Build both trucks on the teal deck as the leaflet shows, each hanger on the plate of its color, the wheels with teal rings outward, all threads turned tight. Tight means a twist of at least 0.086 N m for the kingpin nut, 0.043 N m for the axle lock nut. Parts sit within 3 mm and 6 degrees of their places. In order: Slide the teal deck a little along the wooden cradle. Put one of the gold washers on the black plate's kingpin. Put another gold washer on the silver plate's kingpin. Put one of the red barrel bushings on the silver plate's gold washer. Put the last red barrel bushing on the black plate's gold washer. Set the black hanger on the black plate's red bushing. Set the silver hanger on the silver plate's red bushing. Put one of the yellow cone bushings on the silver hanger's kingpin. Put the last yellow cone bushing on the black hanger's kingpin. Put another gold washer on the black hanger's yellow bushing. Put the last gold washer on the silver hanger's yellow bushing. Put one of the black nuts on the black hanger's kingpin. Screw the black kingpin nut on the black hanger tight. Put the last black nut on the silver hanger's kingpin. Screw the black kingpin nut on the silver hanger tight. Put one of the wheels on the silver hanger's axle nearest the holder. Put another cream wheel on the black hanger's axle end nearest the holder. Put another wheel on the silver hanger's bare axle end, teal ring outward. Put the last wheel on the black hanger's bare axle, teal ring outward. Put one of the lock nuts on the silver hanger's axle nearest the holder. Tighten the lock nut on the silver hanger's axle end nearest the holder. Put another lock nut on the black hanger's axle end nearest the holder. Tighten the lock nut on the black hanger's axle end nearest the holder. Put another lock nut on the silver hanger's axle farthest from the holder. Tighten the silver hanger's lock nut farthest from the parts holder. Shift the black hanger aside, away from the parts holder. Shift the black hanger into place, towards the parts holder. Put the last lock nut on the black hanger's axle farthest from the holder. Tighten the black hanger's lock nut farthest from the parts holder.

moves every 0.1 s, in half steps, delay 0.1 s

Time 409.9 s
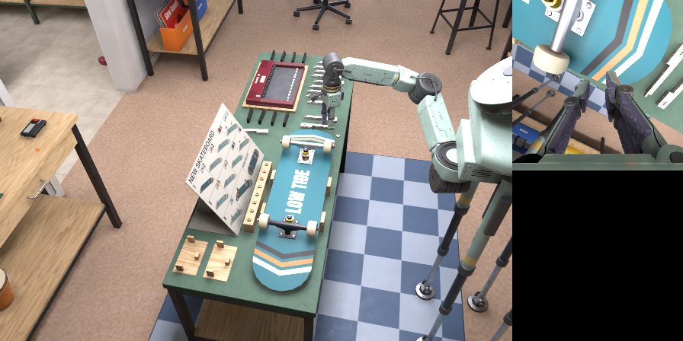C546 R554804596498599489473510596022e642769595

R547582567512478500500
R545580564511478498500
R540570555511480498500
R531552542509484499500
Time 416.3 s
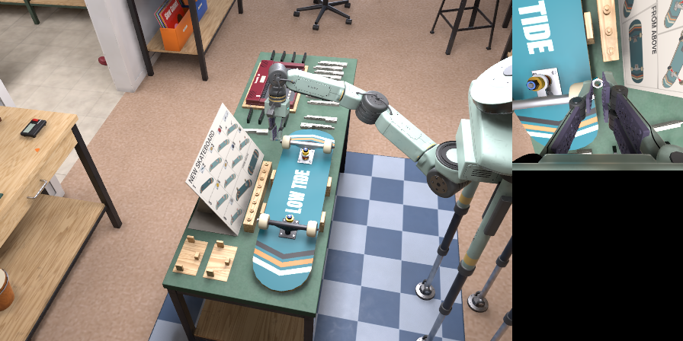C546 R499804577494597477406503534012e587773574

R462560481496486505500
R479534490
hold
R498500501501500502500
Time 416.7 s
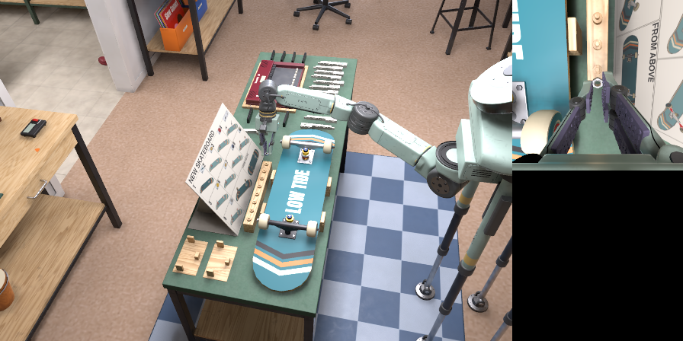C546 R491816573494596473403501524012e580780570

R501498502
hold
hold
R498510494
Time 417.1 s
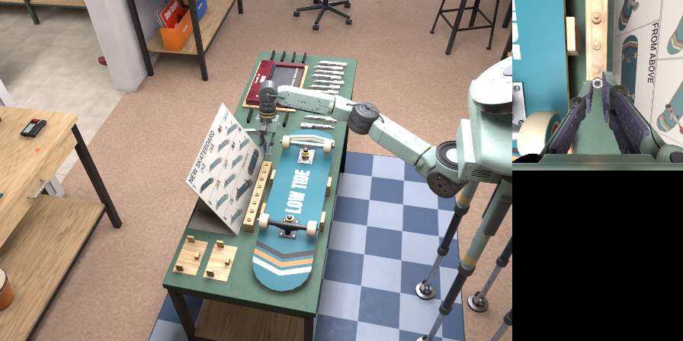C546 R491817573493596473403500524012e581780571

R499518487
R498522482
R499520484
R500518488
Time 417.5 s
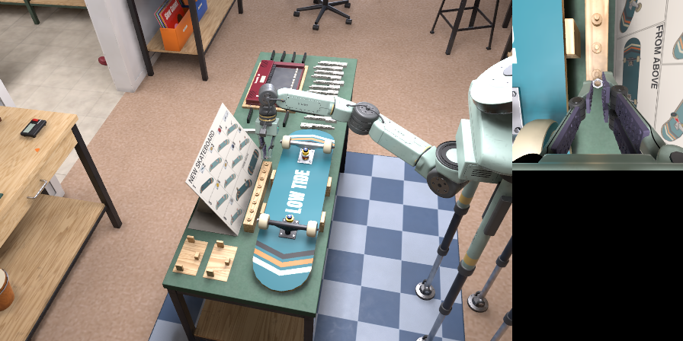C546 R490819571493596474403500524012e581781572

R500514496
R498508497
R498504494502500499500
R498504494514500496500
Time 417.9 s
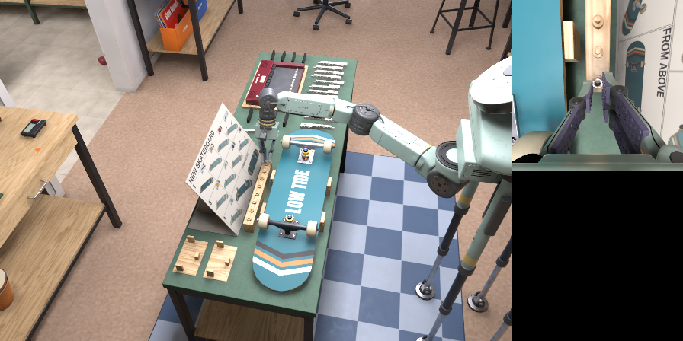C546 R490822569493596473403500524012e582783573

R498500494529500493500
R498496494537500491500
R500498496535500492500
R499502498522500493500
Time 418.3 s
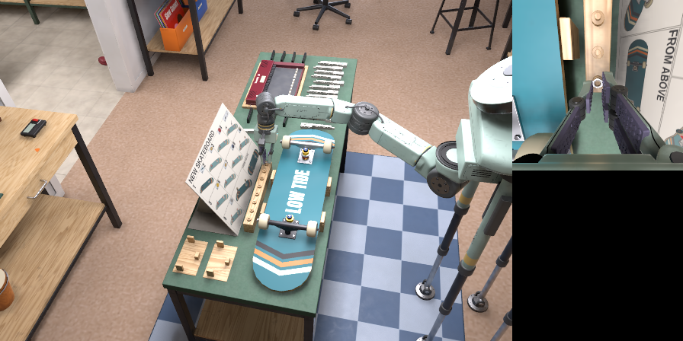C546 R490822568497599490403500524012e580780570

hold
hold
hold
R500500500500500500510
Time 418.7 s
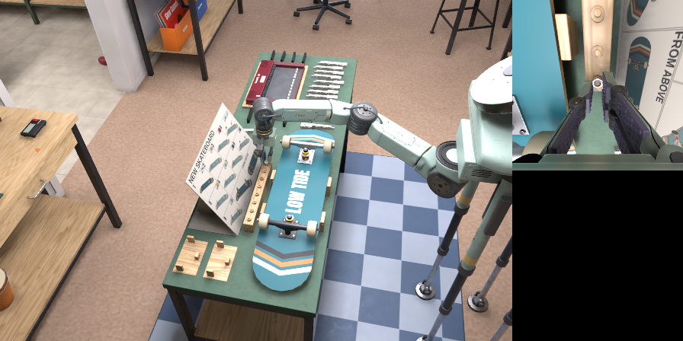C546 R490823568500600500403500524012e578778568

R500500500500500500509
hold
hold
R500500500509500499500
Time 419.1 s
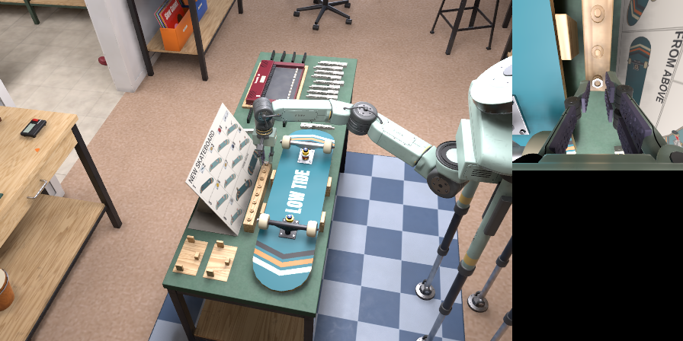C546 R490823568500600500403500524021e579778568

R499498498521500496500
R498496494531498492500
R498496494535500492500
R500498496535500492500
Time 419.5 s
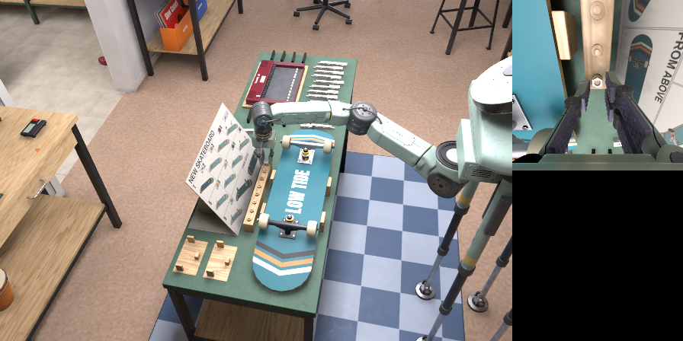C546 R490822567503599512403500524021e577776566

R500498496535500492500
R498498494536500489500
R497498492536500489500
R498500494535500492500
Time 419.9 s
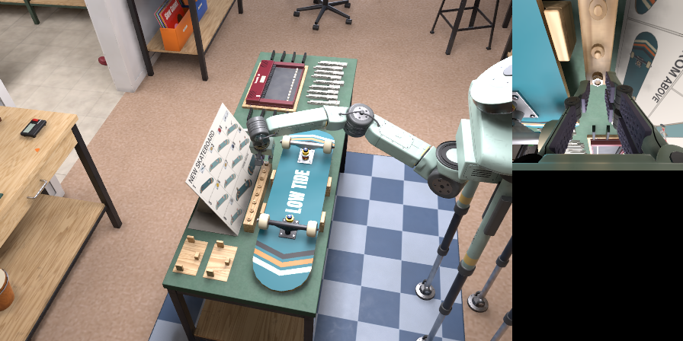C546 R490822566509592537403500524021e573773559

R500500496535500492500
R498500494535498492500
R497500492535500492500
R498500494526500493500
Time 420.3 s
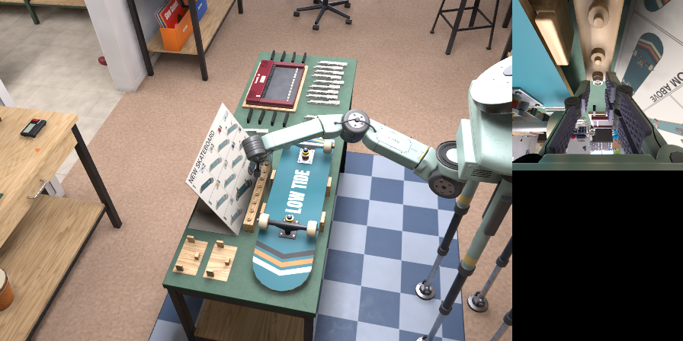C546 R489822565514579559403500524021e568773551

R501500497514500496500
hold
hold
hold
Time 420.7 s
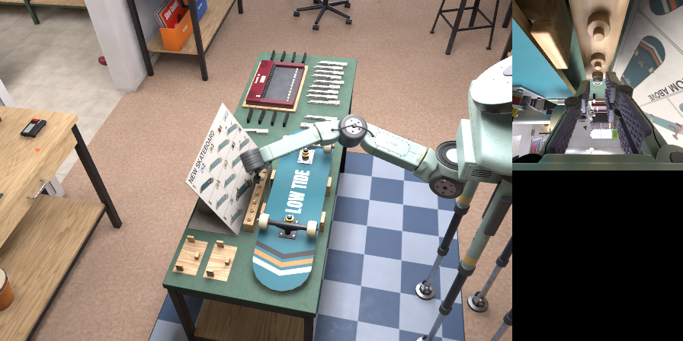C546 R489822564517571569403500524021e566773547

hold
R500500500500500500479
hold
hold
hold
